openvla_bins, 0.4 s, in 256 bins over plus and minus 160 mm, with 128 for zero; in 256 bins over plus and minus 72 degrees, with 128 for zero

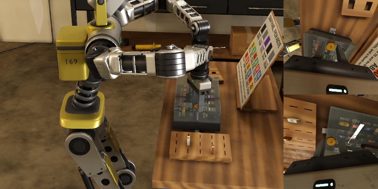R 207 42 1705, 0 89 46, -29 -44 85, 37. L 239 -87 1954, 0 89 46, 100 3 -7, 37. Base. Camera 913, 0 -89 -46

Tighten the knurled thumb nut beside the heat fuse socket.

128 128 128 128 69 98 85 128 128 128 128 57 92 85 128 128 128
